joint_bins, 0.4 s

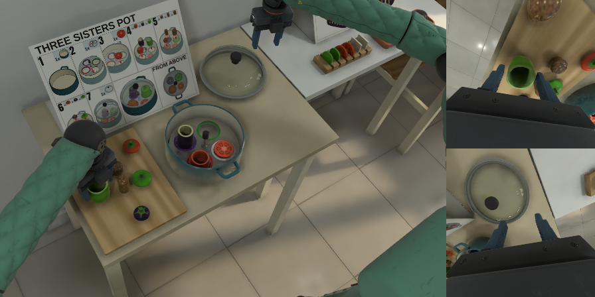R joints 105 25 -96 79 -77 93 -128, 894 -56 962, 0 0 -100, 2 -100 0, 58. L joints -31 99 36 124 99 -89 74, 574 493 868, 0 0 -100, 57 -82 0, 65. Torso joints 459. Base. Camera -20 449 1917, 50 -24 -83, -28 -95 10

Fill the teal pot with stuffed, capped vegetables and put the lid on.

128 128 128 128 128 128 128 135 128 127 127 129 126 129 128 140 128 128 128 128
